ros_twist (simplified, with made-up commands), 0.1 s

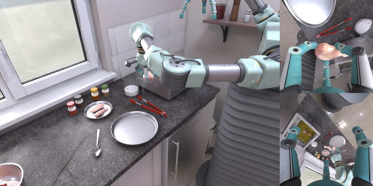R 382 34 1434, 0 0 -100, 0 100 0, 142, tips 0 -82 147, 71 41 147, -71 41 147. L 563 218 1163, -2 -18 -98, 100 -9 0, 52, tips 0 33 146, 31 -17 146, -29 -17 146. Camera 166 945 1613, 44 -71 -55, -87 -49 -6

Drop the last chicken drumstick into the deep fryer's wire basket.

right_twist: {linear: {x: 0.000, y: 0.000, z: 0.000}, angular: {x: 0.00, y: 0.00, z: 0.00}}
right_gripper: {position: 0.142}
right_thumb: {thumb_x: 0.000, thumb_y: 0.000, thumb_z: 0.000}
right_index: {index_x: 0.000, index_y: 0.000, index_z: 0.000}
right_middle: {middle_x: 0.000, middle_y: 0.000, middle_z: 0.000}
left_twist: {linear: {x: 0.010, y: -0.231, z: 0.008}, angular: {x: 0.13, y: -0.08, z: -0.49}}
left_gripper: {position: 0.037}
left_thumb: {thumb_x: 0.000, thumb_y: 0.000, thumb_z: 0.000}
left_index: {index_x: 0.000, index_y: 0.000, index_z: 0.000}
left_middle: {middle_x: 0.000, middle_y: 0.000, middle_z: 0.000}
